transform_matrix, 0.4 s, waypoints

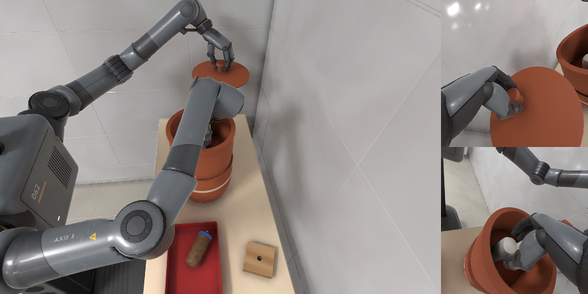R 525 128 349, 1 1 -100, -55 83 0, 53, tips 17 12 123, 27 81 125, 6 81 125, -13 40 67. L 656 426 427, 8 -6 -100, -81 58 -9, 19, tips 17 -29 123, 25 -65 125, 6 -64 124, -14 -58 121. Camera 471 -431 908, 15 66 -74, 98 -20 2
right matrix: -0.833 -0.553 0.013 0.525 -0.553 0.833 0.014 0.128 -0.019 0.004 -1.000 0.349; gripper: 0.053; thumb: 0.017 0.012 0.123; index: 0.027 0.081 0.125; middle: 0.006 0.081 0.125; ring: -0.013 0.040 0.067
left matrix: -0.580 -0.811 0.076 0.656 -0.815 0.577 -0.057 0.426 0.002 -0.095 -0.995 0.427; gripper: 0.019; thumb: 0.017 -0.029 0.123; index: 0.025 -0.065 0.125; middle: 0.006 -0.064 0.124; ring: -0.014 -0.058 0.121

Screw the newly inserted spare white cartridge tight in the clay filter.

right matrix: -0.510 -0.860 0.007 0.523 -0.860 0.510 0.011 0.129 -0.013 0.000 -1.000 0.330; index: 0.026 0.081 0.125; ring: -0.013 0.040 0.066
left matrix: -0.576 -0.814 0.079 0.654 -0.817 0.573 -0.055 0.426 0.000 -0.096 -0.995 0.430; gripper: 0.005; thumb: 0.022 -0.065 0.107; index: 0.023 -0.040 0.115; middle: 0.006 -0.049 0.117
